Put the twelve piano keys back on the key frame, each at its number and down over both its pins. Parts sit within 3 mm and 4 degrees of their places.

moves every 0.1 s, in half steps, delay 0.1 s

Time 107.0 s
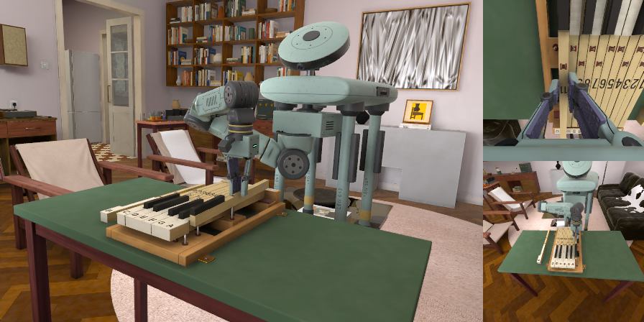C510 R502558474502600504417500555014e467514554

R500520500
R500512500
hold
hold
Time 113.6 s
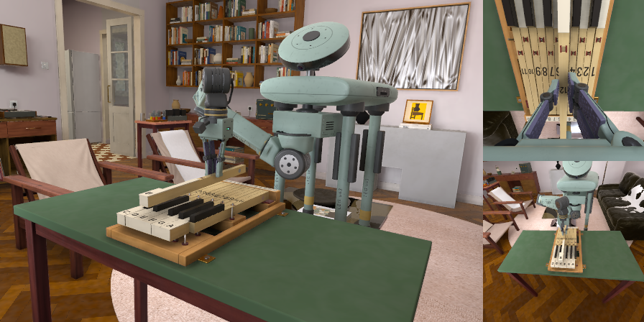C510 R489548486501600503416499554014e471509568

R577508429501500498500e483508401
R561514444e489510422
R536514466
R518508482
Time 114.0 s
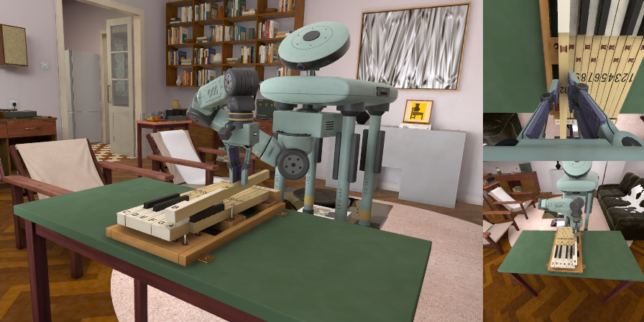C510 R503550473503600504416500554014e469509553

R507504494
hold
hold
hold
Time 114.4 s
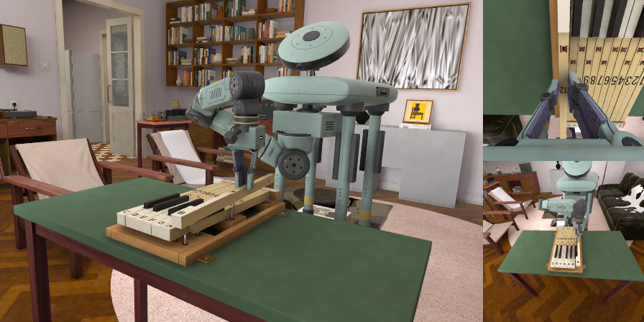C510 R506551471503600504416500554014e470509550

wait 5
R499506502
R499512502
R499516504
R499516504
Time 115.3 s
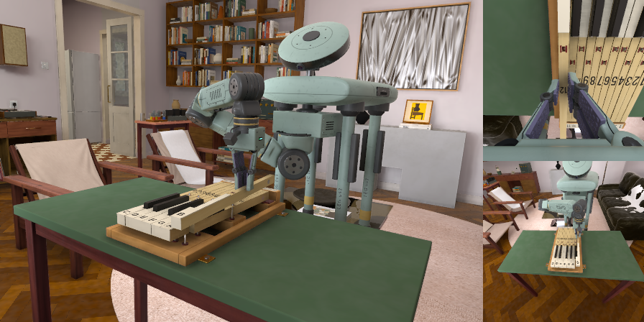C510 R505552472503600504416500554014e469510551

R499514504
R499512502
R500514500
R500516500500502500500
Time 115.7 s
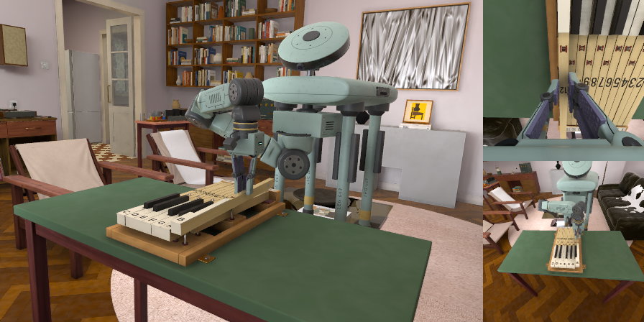C510 R505555472503600504416500554014e469511552

R500522500
R500526500
R502522499
R500514500
